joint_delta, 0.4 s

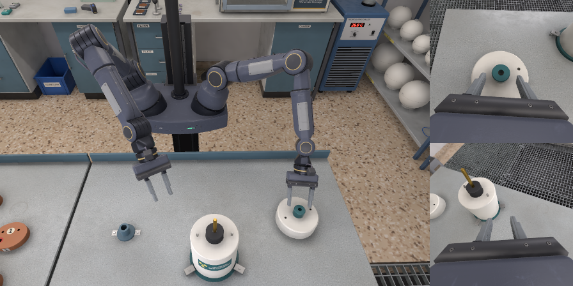R joints -14 41 4 94 129 -13 29, 616 -16 267, 60 32 -74, 47 -88 0, 40. L joints 54 48 20 87 24 10 99, 557 486 96, 63 -7 -77, -11 -99 0, 68. Torso joints 585. Base. Camera 1136 127 1043, -69 3 -72, 3 100 1

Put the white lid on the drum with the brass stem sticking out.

R500500500501500500500500 L477547487454501495500500 B500500500
